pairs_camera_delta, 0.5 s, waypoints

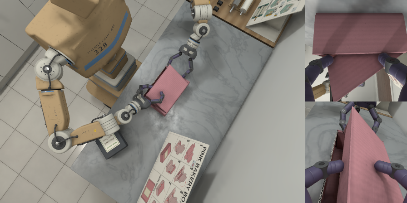R 22 -66 979, 65 -57 50, 76 54 -37, 42, tips 0 -24 128, 0 34 132. L 127 -158 1030, -44 79 43, 84 53 -10, 72, tips 0 43 145, 0 -45 146. Base. Camera 1068, 0 -19 -98

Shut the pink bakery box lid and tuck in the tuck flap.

R: position x=-3 y=-1 z=+3 rotation rx=+2.1 ry=-2.5 rz=+0.5 grip=-18 thumb thumb_x=+0 thumb_y=+7 thumb_z=-2 index index_x=+0 index_y=-21 index_z=-6 | L: position x=+0 y=-1 z=+1 rotation rx=+0.0 ry=-0.1 rz=-0.3 grip=-15 thumb thumb_x=+0 thumb_y=+2 thumb_z=-1 index index_x=+0 index_y=+5 index_z=-1 | base forward=+0 left=+0 turn_left=+0.0
